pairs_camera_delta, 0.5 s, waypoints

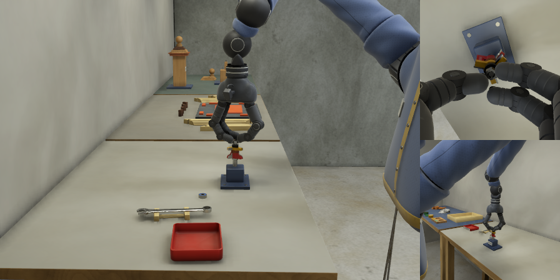R 74 3 1351, 1 97 24, -90 -9 42, 2, tips 0 -13 158, 15 15 161, -15 8 158. Base. Camera 440, -1 -97 -23

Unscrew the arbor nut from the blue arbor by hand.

position x=+1 y=+0 z=-1 rotation rx=+0.0 ry=+12.5 rz=+2.9 grip=+6 thumb thumb_x=+0 thumb_y=-4 thumb_z=+0 index index_x=+0 index_y=+3 index_z=+0 middle middle_x=+0 middle_y=+4 middle_z=+0 | base forward=+0 left=+0 turn_left=+0.0
